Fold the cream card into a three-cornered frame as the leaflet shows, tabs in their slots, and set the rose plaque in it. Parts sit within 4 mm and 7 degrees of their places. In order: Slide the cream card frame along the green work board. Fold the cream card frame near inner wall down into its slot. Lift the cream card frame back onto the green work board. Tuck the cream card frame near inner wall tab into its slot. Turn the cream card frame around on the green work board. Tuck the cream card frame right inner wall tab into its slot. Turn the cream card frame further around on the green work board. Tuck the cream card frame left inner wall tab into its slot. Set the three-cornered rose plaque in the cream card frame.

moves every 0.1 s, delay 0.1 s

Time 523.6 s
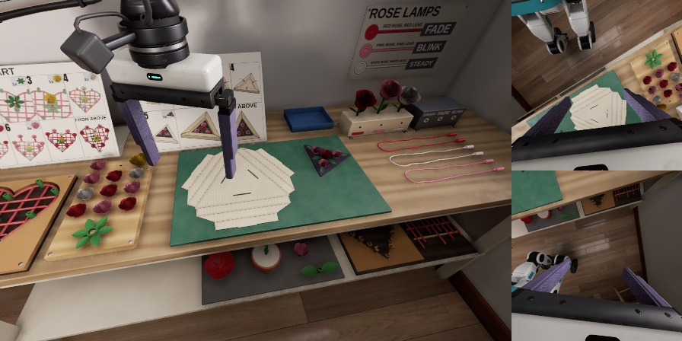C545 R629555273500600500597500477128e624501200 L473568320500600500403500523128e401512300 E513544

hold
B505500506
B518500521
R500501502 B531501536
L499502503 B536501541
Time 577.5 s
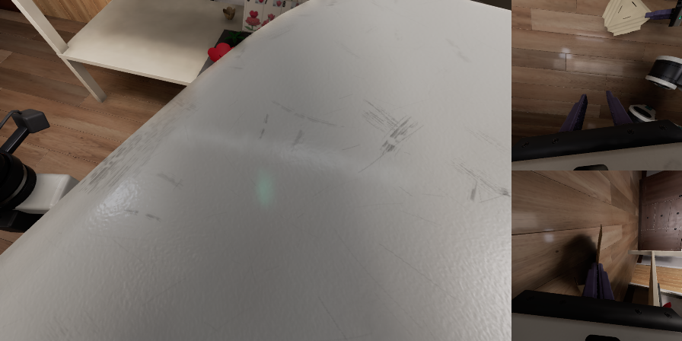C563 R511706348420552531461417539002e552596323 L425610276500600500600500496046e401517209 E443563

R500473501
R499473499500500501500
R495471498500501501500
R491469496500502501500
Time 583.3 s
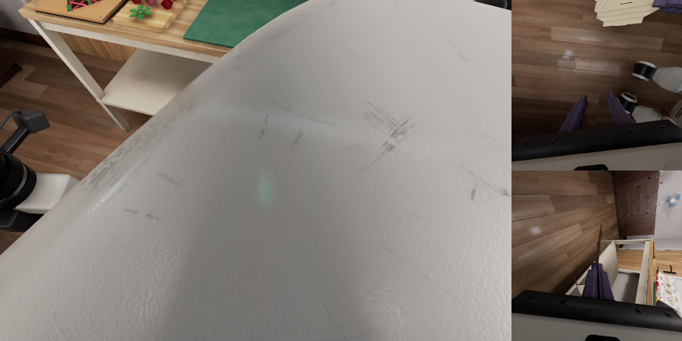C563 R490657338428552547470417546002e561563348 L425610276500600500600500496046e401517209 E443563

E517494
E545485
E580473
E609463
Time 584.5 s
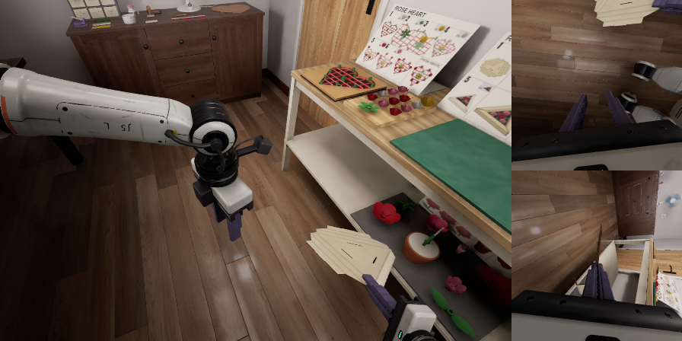C546 R575662302492552585517417553002e627569254 L486615315500600500559500419046e419523291 E494546

hold
hold
hold
R493485505502503503500 L488493500501501499540
R485471510504506505500 L476485500501503497540
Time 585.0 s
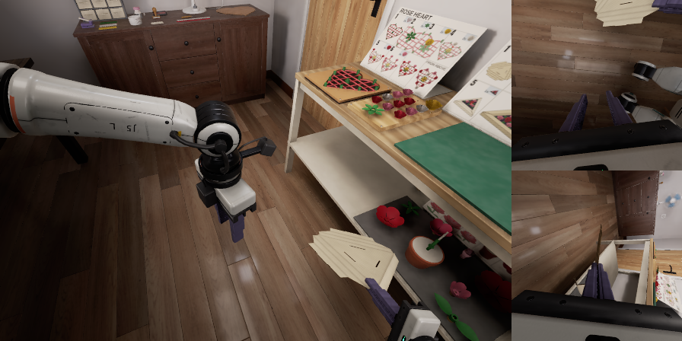C546 R573658304493550586522416550002e627569253 L482613315501600501558500418046e417522291 E494546

R482466511505507506500 L471482500501504496540
R482467511506507507500 L472483500501503496540
R483468511506507509500 L473483500501503497540
R483468511505506510500 L472482500501503497536
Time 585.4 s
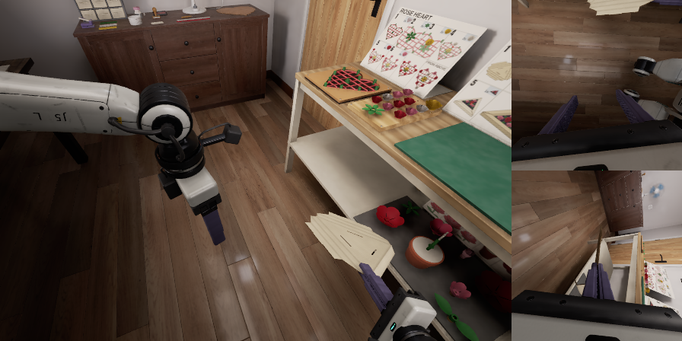C546 R566643308497543590537417541002e627569254 L470605315507600503553498416124e401519283 E494546

R484470511505505514500e499498505 L472483499501503497500
R485472511505504517500 L472483499501503497500
R485474510505503520500 L473483500501503497500
R486474510505503522500 L473483500501503497500
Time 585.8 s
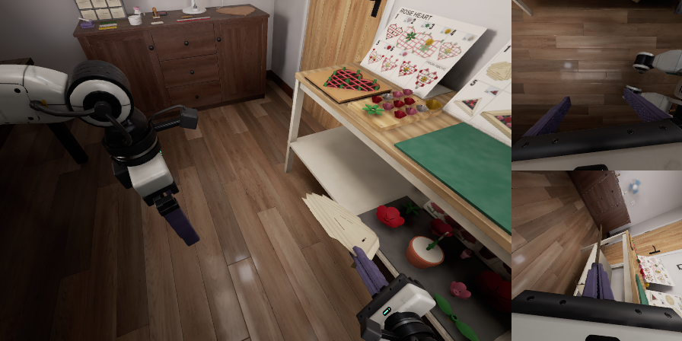C546 R559631313492535593561428532002e628568255 L458598315513599504549497413128e388519273 E494546

R486475510505503524500 L472483500501503497500e478498476
R486476510505502524500 L472483500501503497500
R486477510504501524500 L472483500501503497500
R486478509503501524500 L472483501501503497500
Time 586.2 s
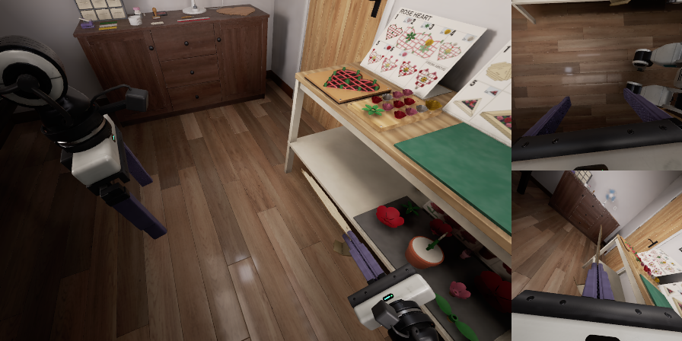C546 R553621318484525596584453526002e628566254 L445590315518598506545497411128e378519262 E494546

R486480508502501525500 L473483500501504496500
R486483507501500525500 L473483500501504497500
R486485506499499525500e500497503 L474484501501503497500
R486486505499498525500 L477485502501503496500
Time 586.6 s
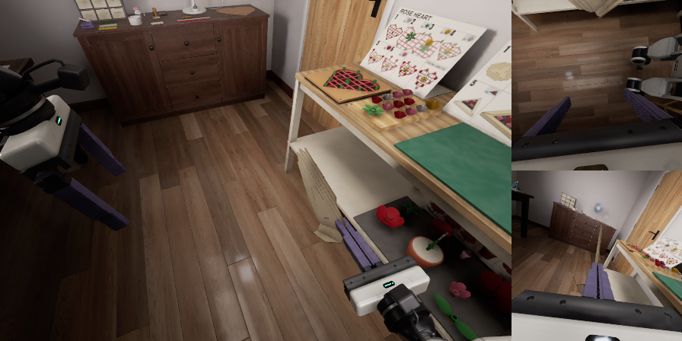C546 R546613321476517596596489526002e628566255 L433583315524597506540496408128e372521252 E494546

R486487505498498524500 L484488505502504496500
R486487505498498524500 L493491508502504495500
R485488505497498525500 L504496512502505494500
R484489503496497525500 L514500515502506494500
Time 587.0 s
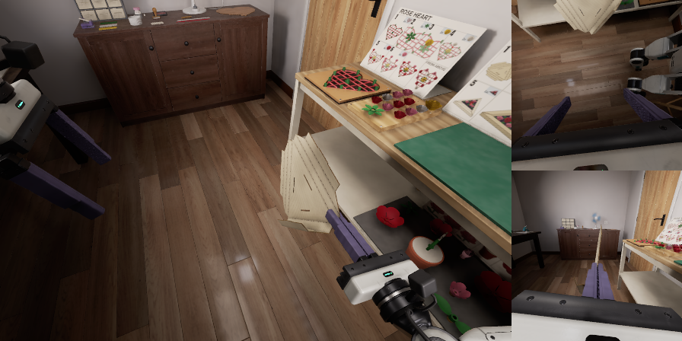C546 R541609323468510594593522529002e628566255 L431579318532594507533496406128e371523250 E494546

R483491502495497524500 L520503518503507493500
R480493501494496523500e496504507 L524504520503507492500e508501516
R478494500493495522500 L525504520503507492500
R477496498492494522500 L526504520504507492500
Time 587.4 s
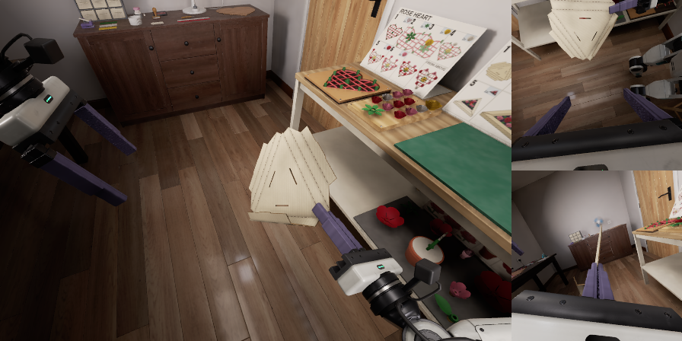C546 R532605323460506591577556530002e626568258 L441581327543590506522496403128e375524257 E494546

R476497497491493522500 L526505519504507492500
R476497497491493521500 L523504518503506493500
R480498498493494517500 L514502512502503496500
R483499497494495513500 L505500504
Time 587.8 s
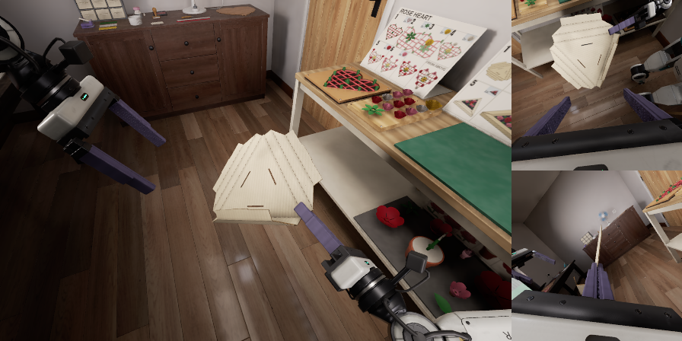C546 R522604322450503586553580528002e624571259 L451583334552585506513498401128e379527264 E494546

R484498497494495511500e496509496 L500500500501500499500
R484498497495496510500e498520478
R483500496495495509500e496529462
R484500495495495509500e493531457
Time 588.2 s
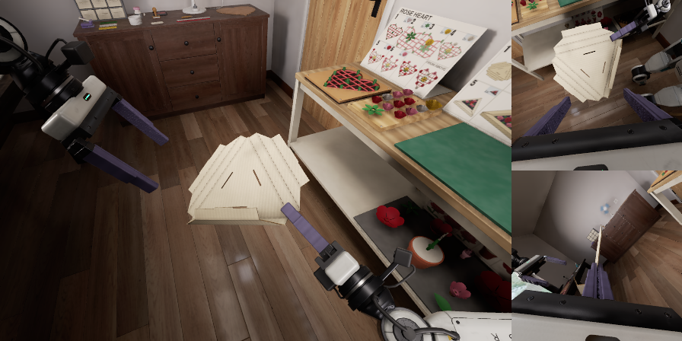C546 R514603321443502582538589524002e623579251 L451583334553585506513499401128e379527264 E494546

R485500495495495508500e489529458
R480501494494494509500e483529461 L500500500
R473501491492492511500e478529469
R467502489490491511500e476526479
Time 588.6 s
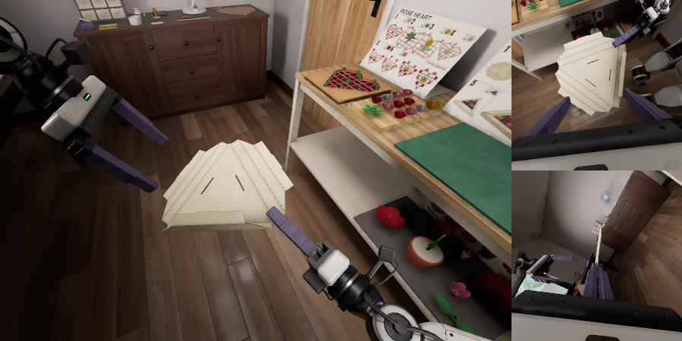C546 R505604318435502576522596517002e616592234 L451582334553585506513499401128e378527264 E494546

R464502488489489511500e477522490
R463502487490488511500e477519496
R463503487490489511500e477518498
R471501490492491509500e481513500
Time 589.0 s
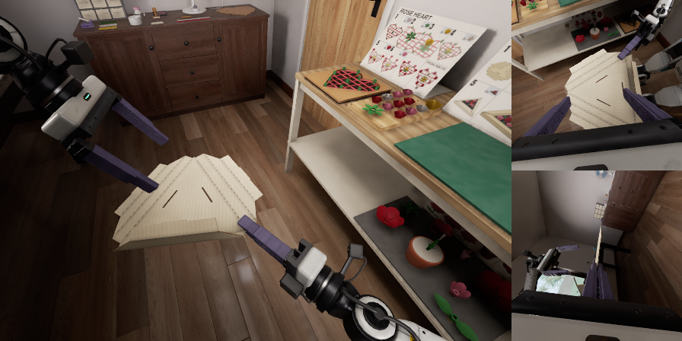C546 R488605312423501564503600503002e605601231 L451582334553585506513499401128e378527264 E494546

R487500495e492505501
Re499500501
hold
hold
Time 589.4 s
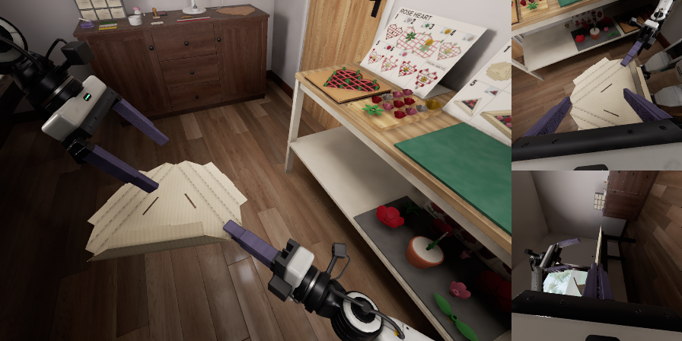C546 R485605311420500561500600500002e603602231 L451583334553585506513499401128e378527264 E494546

B503500499
B510500494
B519500487
R500500501499500501500 B529500481
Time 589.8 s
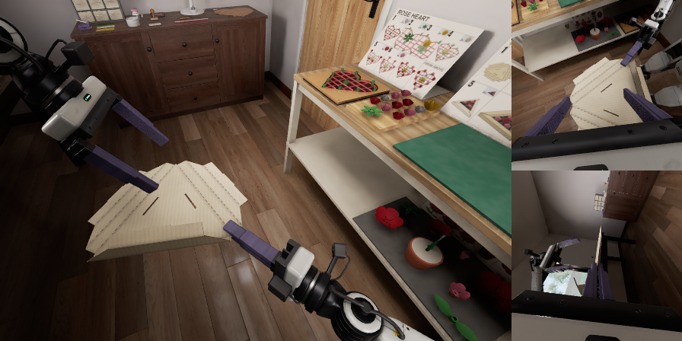C546 R485605311421500561500600501002e603602232 L451583334553585507513499401128e378527264 E494546

R500500501 B538499475
B546498469
L501501501 B552498465
B558498461
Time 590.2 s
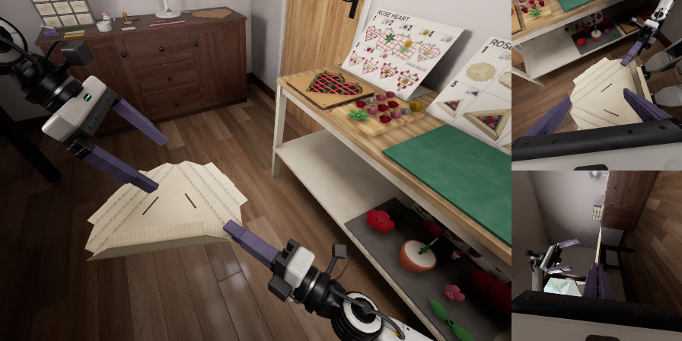C546 R485605311421500561499600500002e603603231 L451583334553585506513499401128e378527264 E494546

B562498458
R501500501 L501500501 B565498456
B566497455
B566497455
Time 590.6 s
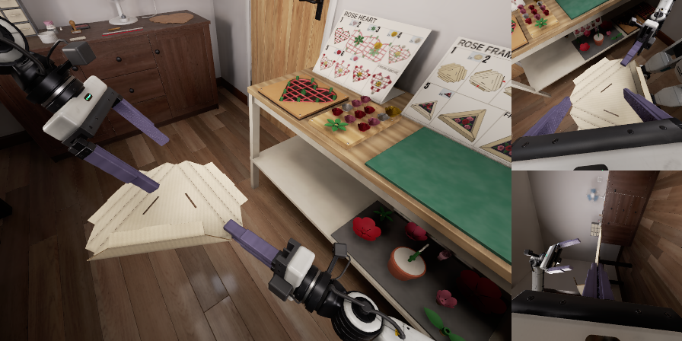C546 R486605311420500561500600500002e603602231 L451583334553585506513499401128e379527264 E494546

B565497457
B562498459
B557498462
B550498465
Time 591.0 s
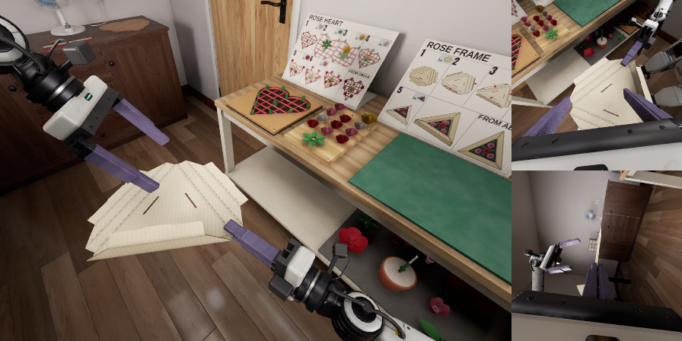C546 R486605311420500561500600500002e603602231 L451583334553585506513499401128e379527264 E494546

B543498470
B536499476
L499500499 B527500482
R499499499 B517500488
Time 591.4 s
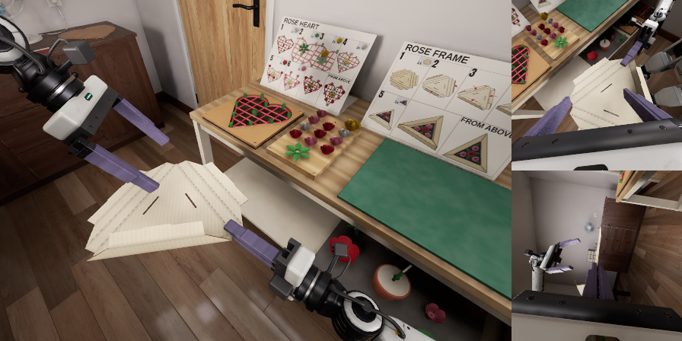C546 R485605311420500561499600499002e603602231 L451583334553585506513499401128e379527264 E494546

L499499498 B508500494
B502500496
B501500491
B503500483
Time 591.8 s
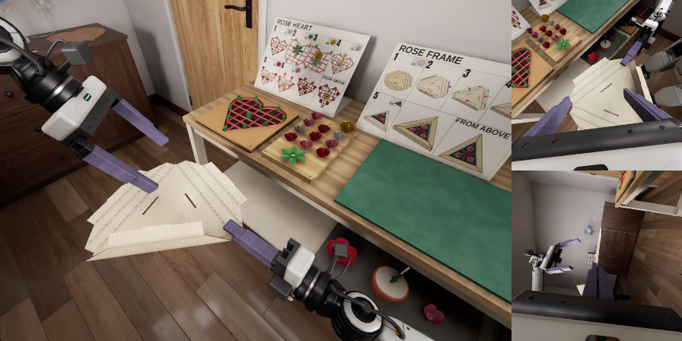C546 R485605311421500561499600500002e603602232 L451583334553585506513499401128e378527263 E494546

B505500474
L501500501 B506500466
B507500459
B508500452
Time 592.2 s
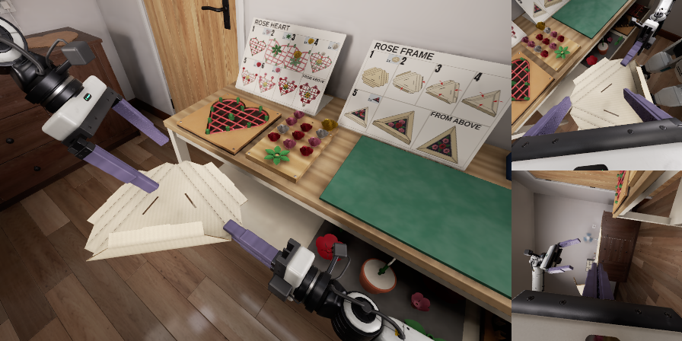C546 R485605311421500561499600500002e603602231 L451583334553585506513499401128e379527264 E494546

B509500446
R501500501 L501500501 B510499440
B511499435
B512499431
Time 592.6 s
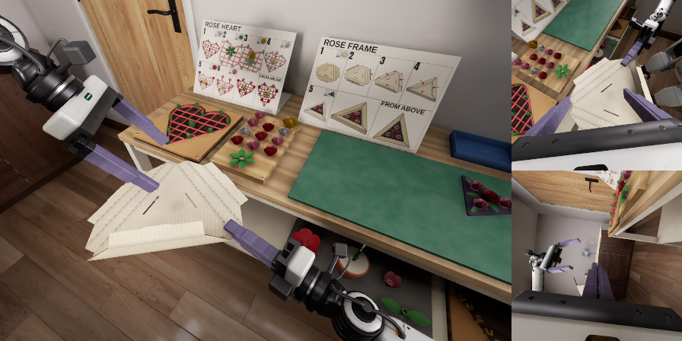C546 R486605311420500561499600500002e603602233 L451582334553585506513499401128e377527261 E494546

B513500427
B513499424
R500500500 B513499421
L501500500 B513499420
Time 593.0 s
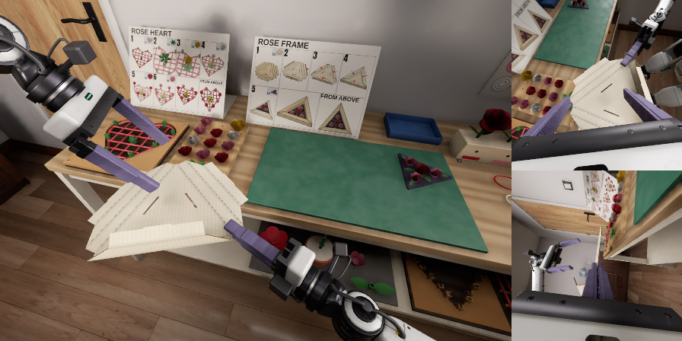C546 R486605311420500561500600500002e603602233 L451583334553585506513499401128e377527260 E494546

B513499419
B514499420
B514499420
B513499422
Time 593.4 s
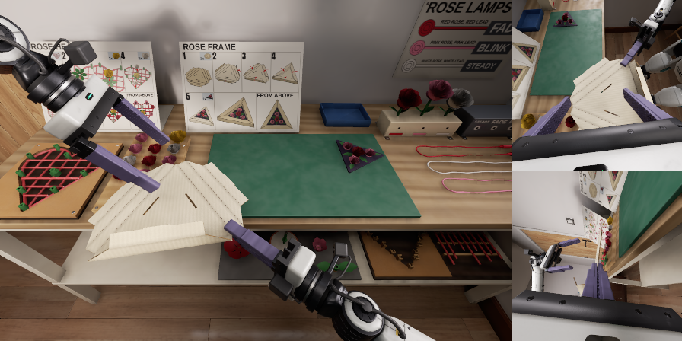C546 R486605311420500561500600500002e603602231 L451583334553585506513499401128e379527265 E494546

B512499425
B512499428
B511499432
B510500437
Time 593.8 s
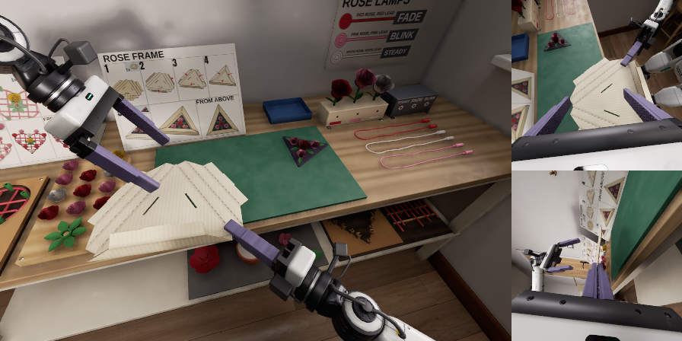C546 R486605311420500561500600500002e603602231 L451583334553585506513499401128e379527265 E494546

B510500442
L499500499 B509500448
R499500500 B508499455
B506499462
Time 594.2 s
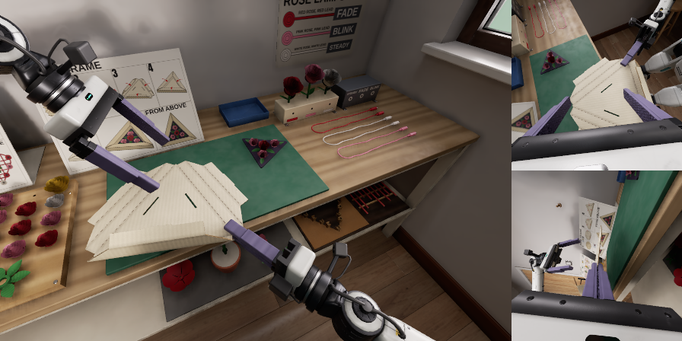C546 R485605311420500561499600500002e603602232 L451583334553585506513499401128e378527262 E494546

B505500469
L499500500 B504500477
B503500485
R499499500 L499500499 B501500493
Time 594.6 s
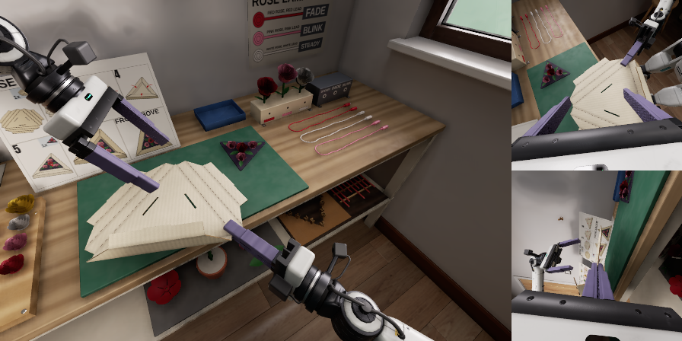C546 R485605311421500561499600500002e603603231 L451583334553585506513499401128e379527264 E494546

hold
hold
R500500500
hold
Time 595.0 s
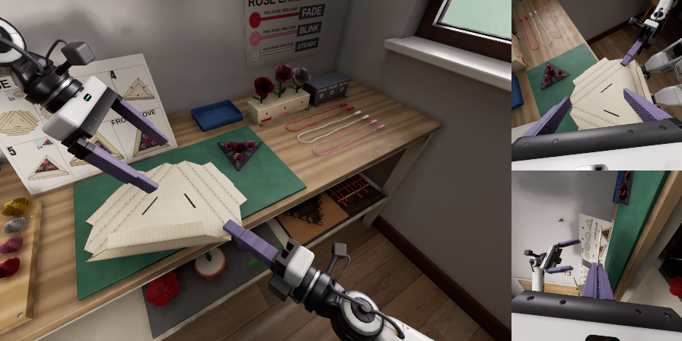C546 R485605311421500561499600500002e603602231 L451583334553585506513499401128e378527264 E494546

hold
R497509504 L498517504
R495518508500501500500 L496533508
R494521510500502500500 L494540509500499500500
R495521509500502500500 L495538508500499500500
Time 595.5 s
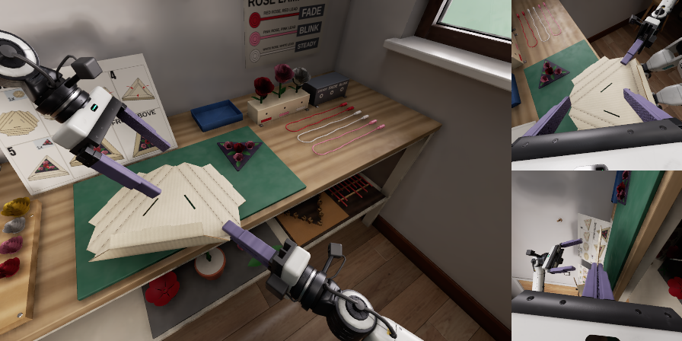C546 R484610313421500561499600500002e595607225 L450592336553585506513499401128e379532266 E494546

R497520506e478508486 L496536506
R498518504 L497534505
R499517502 L499531503
R500516500 L500528501
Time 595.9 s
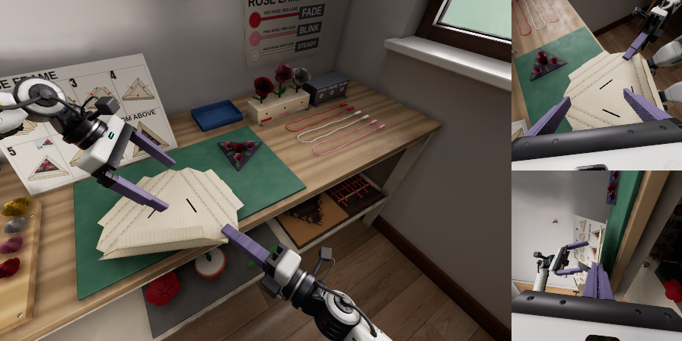C546 R482619316422499562499600500002e586610219 L448608339553585506514499401128e381539268 E494546

R500512500e492502494 L500525500
R500510500e495502497 L499522499
R500509500 L499518500e502503502
R500506500 L500515500e502503502
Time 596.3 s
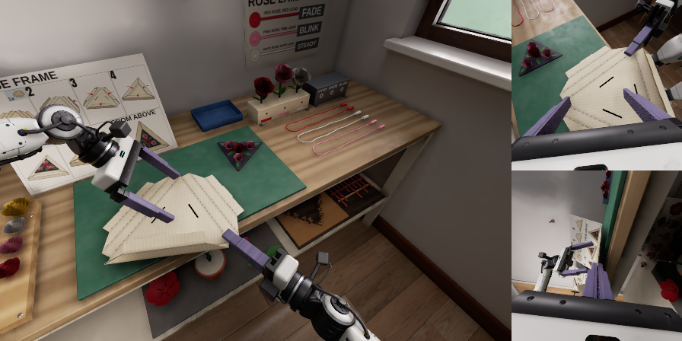C546 R482624316422500562499600500002e582611217 L448619338553585506514499401128e381542269 E494546

R500504500 L500512501
R500502500500500500517 L500512500
L500509500
L500508500
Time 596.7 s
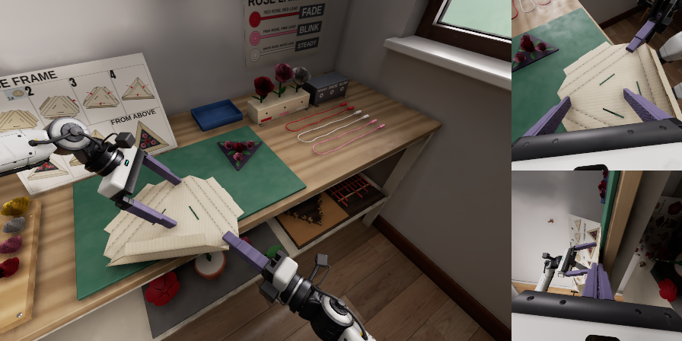C546 R482625316422500562499600500002e582611217 L448623339553585507514499401128e382544269 E494546

L500508499
R502501500500500500505
R509501494
R516500487
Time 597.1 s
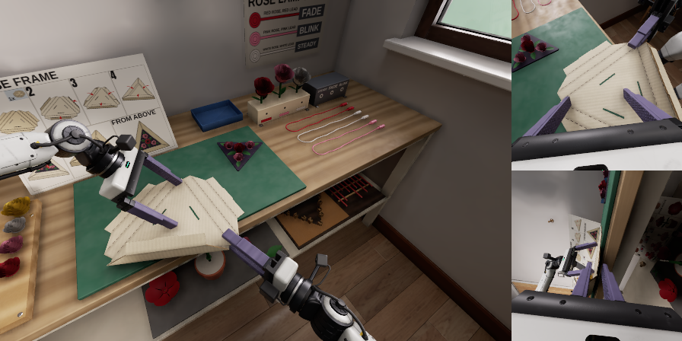C546 R483625316422499562499600500024e583611216 L448624339553584507514500401128e382544270 E494546

R519500484
R520500485501501499500 L500508499
R517499485504501497500
R512498487507500495500
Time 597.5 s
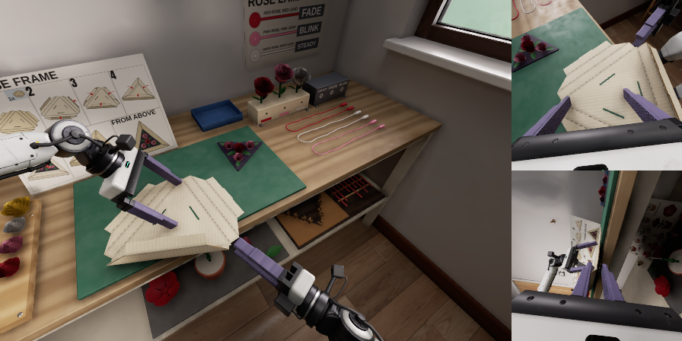C546 R492625309422500563501600501024e587606206 L448624339553584507514500401128e382544270 E494546

R506498493505500496500e508494495
Re513496507
Re514498512
Re513498512
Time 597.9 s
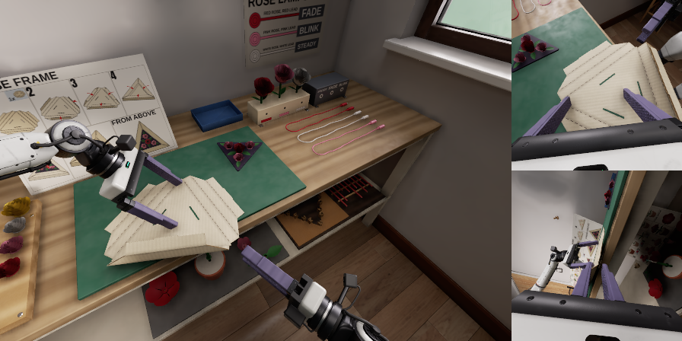C546 R494625306422500563505600507024e592605207 L448624339553584507514500401128e382545270 E494546

Re512498511
Re511498511
Re510498510
Re509497510
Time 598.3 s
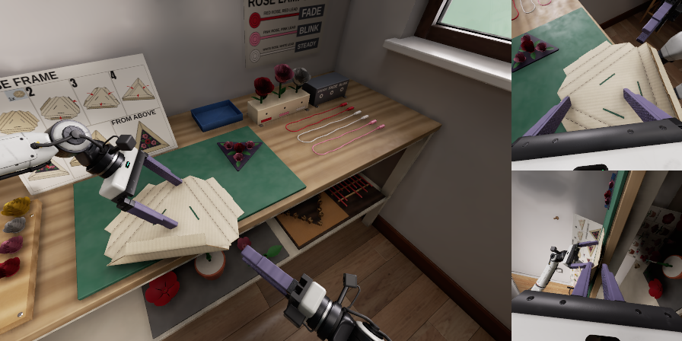C546 R494625306422500563505600507024e597604212 L448624339553584507514500401128e382544270 E494546

Re509497510
Re508498510
R500501500500500500518e508498509
R500498497506500495500e506497503
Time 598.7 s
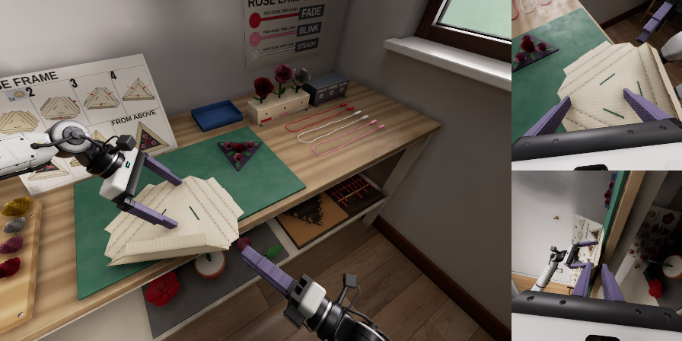C546 R494625305422500563505600507024e600603216 L448624339553584507514500401128e382544270 E494546

R501495492515500488500
R501493489521500483500
R500493489523500481500
R499492489523500481500
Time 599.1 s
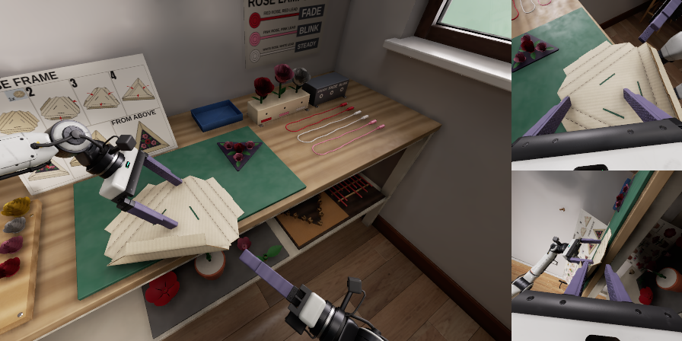C546 R494622301422500563528589535042e601601211 L448624339553584507514500401128e382545270 E494546

R499492488523500482500
R499492488523500482500
R499492489523499481500
R496493491522497480500
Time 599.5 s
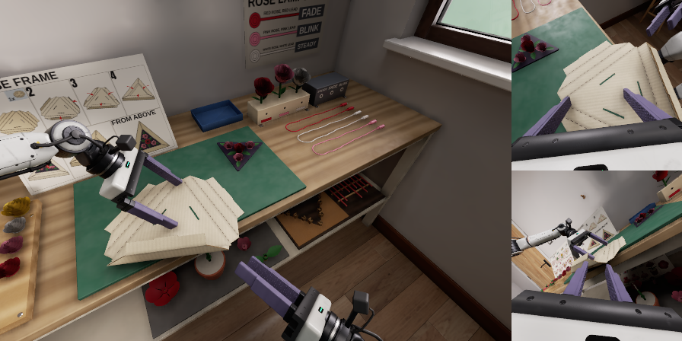C546 R494618296422500562550560563042e600599205 L448624339553584507514500401128e382545270 E494546

R491494493520495480500
R484494495516492479500
R479495497512489478500
R478495498511488477500
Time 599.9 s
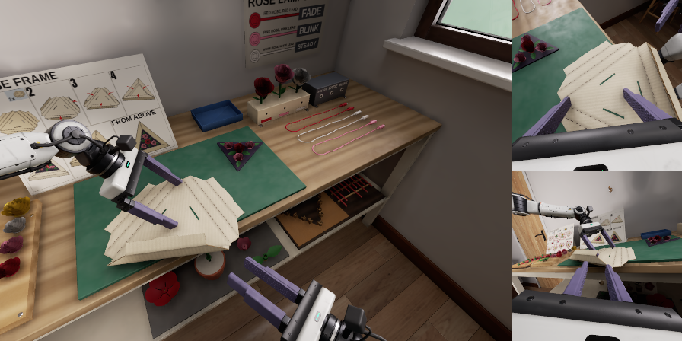C546 R488615293417509556556528578042e607598218 L448624339553584507514500401128e382545270 E494546

R478497499511488477500e514492579
R478498499510487476500e500494573
R477498498510486475500e486497568
R475498497510486475500
